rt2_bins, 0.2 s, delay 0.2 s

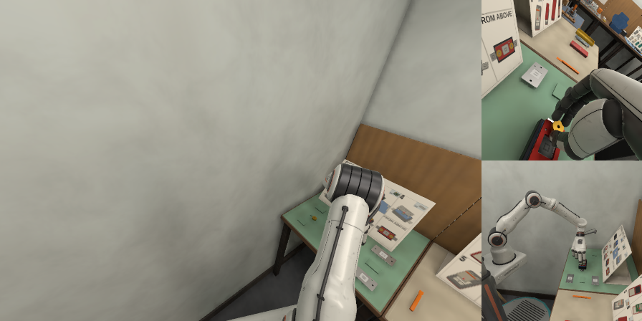R 410 -467 65, -3 -2 -100, -93 -38 4, 15, tips 21 48 176, 33 84 177, 9 85 178, -14 58 81, -31 58 73. Base. Camera 29 139 840, 82 -14 -56, -17 -99 0

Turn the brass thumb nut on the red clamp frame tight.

0 127 127 128 128 129 42 254 128 128 128 128 127 128 127 127 128 128 129 127 128 128 128 128 128 128
